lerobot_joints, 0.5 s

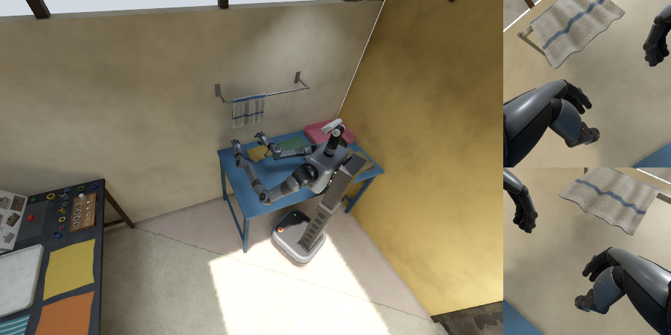R joints 31 23 -55 87 -59 -61 96, 666 -28 203, 84 -8 -54, 54 -4 84, 40, tips 17 19 124, 26 75 125, 6 75 125, -15 76 121. L joints 22 33 -27 83 3 7 37, 730 161 207, 74 -41 -53, -46 25 -85, 40, tips 17 -19 124, 26 -75 124, 6 -75 125, -15 -75 121. Torso joints 688. Base. Camera -261 1060 1469, 44 -49 -75, -71 -70 5
{"right_j1.pos": 30.7, "right_j2.pos": 23.5, "right_j3.pos": -54.7, "right_j4.pos": 87.4, "right_j5.pos": -58.7, "right_j6.pos": -61.3, "right_j7.pos": 96.3, "right_grip.pos": 42, "right_thumb_x.pos": 16.5, "right_thumb_y.pos": 18.5, "right_thumb_z.pos": 124.0, "right_index_x.pos": 26.1, "right_index_y.pos": 75.0, "right_index_z.pos": 124.7, "right_middle_x.pos": 5.6, "right_middle_y.pos": 74.9, "right_middle_z.pos": 125.0, "right_ring_x.pos": -15.2, "right_ring_y.pos": 75.7, "right_ring_z.pos": 121.0, "left_j1.pos": 21.9, "left_j2.pos": 32.9, "left_j3.pos": -26.7, "left_j4.pos": 83.3, "left_j5.pos": 2.7, "left_j6.pos": 6.9, "left_j7.pos": 36.6, "left_grip.pos": 42, "left_thumb_x.pos": 17.2, "left_thumb_y.pos": -18.5, "left_thumb_z.pos": 123.5, "left_index_x.pos": 26.1, "left_index_y.pos": -75.1, "left_index_z.pos": 124.4, "left_middle_x.pos": 5.6, "left_middle_y.pos": -75.2, "left_middle_z.pos": 124.7, "left_ring_x.pos": -15.1, "left_ring_y.pos": -75.2, "left_ring_z.pos": 121.2, "t1.pos": 687.9, "forward.pos": 0.0, "left.pos": 0.0, "turn_left.pos": 0.0}

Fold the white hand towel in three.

{"right_j1.pos": 33.6, "right_j2.pos": 25.2, "right_j3.pos": -57.3, "right_j4.pos": 82.8, "right_j5.pos": -71.1, "right_j6.pos": -64.0, "right_j7.pos": 108.1, "right_grip.pos": 42, "right_thumb_x.pos": 16.5, "right_thumb_y.pos": 18.5, "right_thumb_z.pos": 124.0, "right_index_x.pos": 26.6, "right_index_y.pos": 75.3, "right_index_z.pos": 124.7, "right_middle_x.pos": 5.6, "right_middle_y.pos": 75.0, "right_middle_z.pos": 125.0, "right_ring_x.pos": -15.5, "right_ring_y.pos": 75.5, "right_ring_z.pos": 120.9, "left_j1.pos": 22.6, "left_j2.pos": 23.9, "left_j3.pos": -20.5, "left_j4.pos": 76.9, "left_j5.pos": 2.7, "left_j6.pos": 18.9, "left_j7.pos": 29.3, "left_grip.pos": 42, "left_thumb_x.pos": 17.2, "left_thumb_y.pos": -18.2, "left_thumb_z.pos": 123.6, "left_index_x.pos": 26.0, "left_index_y.pos": -75.3, "left_index_z.pos": 124.4, "left_middle_x.pos": 5.6, "left_middle_y.pos": -75.0, "left_middle_z.pos": 124.2, "left_ring_x.pos": -15.4, "left_ring_y.pos": -75.0, "left_ring_z.pos": 121.2, "t1.pos": 687.9, "forward.pos": 0.0, "left.pos": 0.0, "turn_left.pos": 0.0}
